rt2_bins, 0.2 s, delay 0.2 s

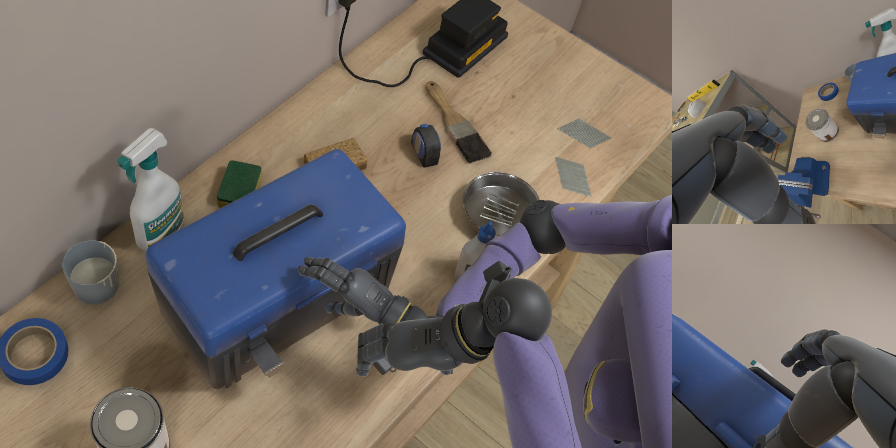R 596 -260 211, 77 -40 -50, 44 -24 87, 83, tips 17 -11 104, 26 92 107, 7 92 107. L 492 16 515, 0 0 -100, -100 0 0, 83, tips 17 11 104, 26 -92 107, 7 -92 107. Camera 614 512 1531, -2 -56 -82, -100 -5 6

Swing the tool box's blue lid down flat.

0 136 126 116 128 128 128 0 128 128 128 128 128 128 128 128 128 128 128 128 128 128 128 0 128 128 128 128 128 128 128 128 128
